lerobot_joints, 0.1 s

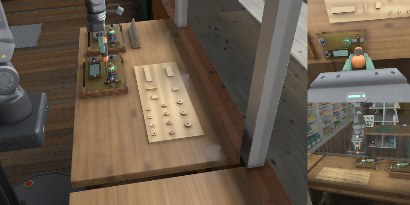R joints -25 17 98 0 65 25, 437 107 201, 0 0 -100, 1 -100 0, 31. Torso joints 503. Base. Camera 480 -1080 815, 10 79 -61, 99 -16 -4
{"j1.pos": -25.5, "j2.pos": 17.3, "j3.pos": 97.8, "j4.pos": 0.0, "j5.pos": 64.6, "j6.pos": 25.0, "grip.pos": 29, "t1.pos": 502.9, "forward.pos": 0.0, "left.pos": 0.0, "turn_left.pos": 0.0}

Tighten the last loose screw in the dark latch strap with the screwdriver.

{"j1.pos": -25.8, "j2.pos": 17.6, "j3.pos": 98.2, "j4.pos": -0.2, "j5.pos": 64.0, "j6.pos": 54.8, "grip.pos": 0, "t1.pos": 502.6, "forward.pos": 0.0, "left.pos": 0.0, "turn_left.pos": 0.0}
